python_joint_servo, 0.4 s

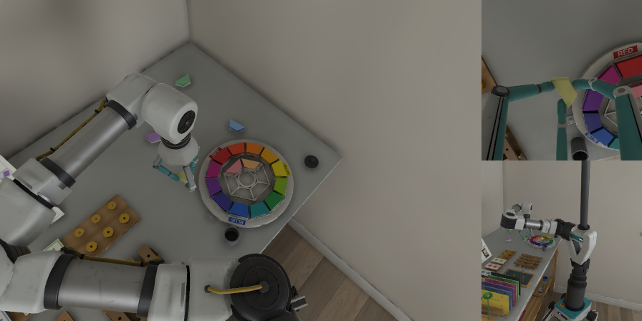R joints 113 16 79 125 -103 -91 56, 141 -530 72, 1 0 -100, -95 31 -1, 29, tips 0 -19 200, 21 13 201, -17 10 199. Torso joints 195. Base. Camera 152 -187 818, -20 -42 -88, -95 30 7
arm.servo_j([1.965, 0.271, 1.373, 2.190, -1.793, -1.590, 0.978])
arm.gripper.move(0.029)
arm.move_thumb(0.000, -0.019, 0.200)
arm.move_index(0.021, 0.013, 0.201)
arm.move_middle(-0.017, 0.010, 0.199)
torso.move(0.195)
base.move(0.000, 0.000, 0.000)

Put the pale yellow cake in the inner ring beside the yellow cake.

arm.servo_j([2.109, 0.419, 1.343, 2.226, -1.862, -1.457, 0.069])
arm.gripper.move(0.014)
arm.move_thumb(0.000, -0.017, 0.200)
arm.move_index(0.013, 0.009, 0.199)
arm.move_middle(-0.012, 0.011, 0.198)
